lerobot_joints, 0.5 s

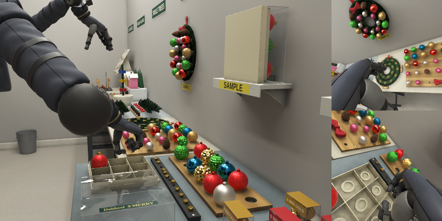R joints 16 57 -52 129 8 -73 71, 418 -230 72, 4 -1 -100, 100 -8 4, 11, tips 17 29 106, 17 65 108, 7 43 74, -10 40 66, -22 39 60. L joints 92 42 -64 106 66 -97 57, 559 170 427, 0 0 -100, -100 0 0, 96, tips 15 12 123, 21 -106 124, 4 -106 125, -13 -107 122, -28 -104 102. Torso joints 762. Base. Camera -110 -965 377, 68 72 -18, 73 -69 0
{"right_j1.pos": 15.9, "right_j2.pos": 56.9, "right_j3.pos": -52.0, "right_j4.pos": 128.7, "right_j5.pos": 8.5, "right_j6.pos": -72.6, "right_j7.pos": 70.6, "right_grip.pos": 11, "right_thumb_x.pos": 17.4, "right_thumb_y.pos": 28.5, "right_thumb_z.pos": 106.4, "right_index_x.pos": 17.4, "right_index_y.pos": 65.1, "right_index_z.pos": 108.1, "right_middle_x.pos": 6.6, "right_middle_y.pos": 43.1, "right_middle_z.pos": 73.8, "right_ring_x.pos": -10.2, "right_ring_y.pos": 40.2, "right_ring_z.pos": 66.1, "right_little_x.pos": -21.7, "right_little_y.pos": 38.7, "right_little_z.pos": 59.6, "left_j1.pos": 91.7, "left_j2.pos": 42.1, "left_j3.pos": -64.1, "left_j4.pos": 106.4, "left_j5.pos": 65.8, "left_j6.pos": -97.4, "left_j7.pos": 56.8, "left_grip.pos": 100, "left_thumb_x.pos": 15.1, "left_thumb_y.pos": 12.0, "left_thumb_z.pos": 123.1, "left_index_x.pos": 21.1, "left_index_y.pos": -105.7, "left_index_z.pos": 124.2, "left_middle_x.pos": 4.0, "left_middle_y.pos": -106.2, "left_middle_z.pos": 125.3, "left_ring_x.pos": -12.5, "left_ring_y.pos": -106.9, "left_ring_z.pos": 121.5, "left_little_x.pos": -28.1, "left_little_y.pos": -104.4, "left_little_z.pos": 102.2, "t1.pos": 761.8, "forward.pos": 0.0, "left.pos": 0.0, "turn_left.pos": 0.0}

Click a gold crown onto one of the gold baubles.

{"right_j1.pos": 18.2, "right_j2.pos": 70.7, "right_j3.pos": -48.0, "right_j4.pos": 116.8, "right_j5.pos": 24.8, "right_j6.pos": -52.7, "right_j7.pos": 63.6, "right_grip.pos": 11, "right_thumb_x.pos": 17.3, "right_thumb_y.pos": 28.1, "right_thumb_z.pos": 106.3, "right_index_x.pos": 17.3, "right_index_y.pos": 65.0, "right_index_z.pos": 108.0, "right_middle_x.pos": 6.6, "right_middle_y.pos": 43.2, "right_middle_z.pos": 73.6, "right_ring_x.pos": -10.2, "right_ring_y.pos": 40.3, "right_ring_z.pos": 65.8, "right_little_x.pos": -21.0, "right_little_y.pos": 39.5, "right_little_z.pos": 58.9, "left_j1.pos": 91.7, "left_j2.pos": 42.1, "left_j3.pos": -64.1, "left_j4.pos": 106.4, "left_j5.pos": 65.8, "left_j6.pos": -97.4, "left_j7.pos": 56.8, "left_grip.pos": 100, "left_thumb_x.pos": 15.1, "left_thumb_y.pos": 12.0, "left_thumb_z.pos": 123.1, "left_index_x.pos": 21.1, "left_index_y.pos": -105.7, "left_index_z.pos": 124.2, "left_middle_x.pos": 4.0, "left_middle_y.pos": -106.2, "left_middle_z.pos": 125.3, "left_ring_x.pos": -12.5, "left_ring_y.pos": -106.9, "left_ring_z.pos": 121.5, "left_little_x.pos": -28.1, "left_little_y.pos": -104.4, "left_little_z.pos": 102.2, "t1.pos": 761.9, "forward.pos": 0.0, "left.pos": 0.0, "turn_left.pos": 0.0}
